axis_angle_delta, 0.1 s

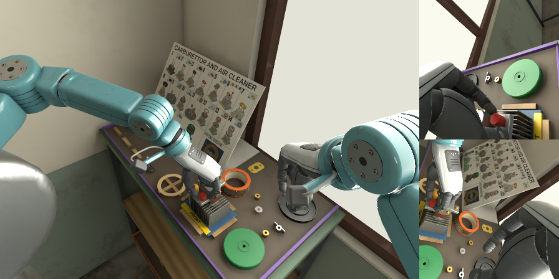R 479 -243 264, 0 0 -100, 76 66 0, 15, tips 15 26 124, 15 68 125, 6 43 74. L 494 -63 127, 4 0 -100, -35 94 -1, 11, tips 15 -28 124, 15 -65 126, 6 -43 71. Base. Camera 161 -267 620, 66 38 -64, 53 -85 4

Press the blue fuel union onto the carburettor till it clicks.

right gripper: 1.5; thumb: 0.1 0.0 0.0; index: 0.0 0.0 0.0; middle: 0.0 0.0 0.0
left position: 0.1 0.0 2.5; gripper: 1.1; thumb: 0.0 0.0 0.0; index: 0.0 0.1 0.0; middle: 0.0 0.0 0.2
base: 0.0 0.0 0.0
